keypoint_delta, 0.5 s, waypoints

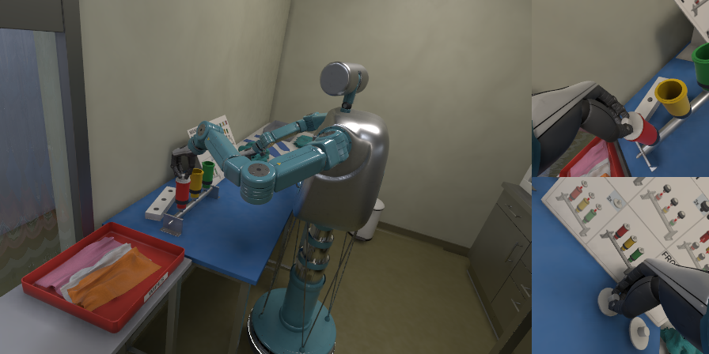R -14 694 1575, -3 100 1, -98 -3 17, 6, tips 15 32 124, 20 56 126, 4 50 124. L -219 510 1025, -1 100 3, 92 2 -39, 6, tips 15 -30 124, 21 -54 125, 4 -49 125. Base. Camera 724, 7 41 91, 98 -17 0

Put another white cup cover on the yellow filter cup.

R500501500493499501506499499t502516495i499484494m500500500 L500500500504501498496501502t500501500i500498500m499498500 B500500500
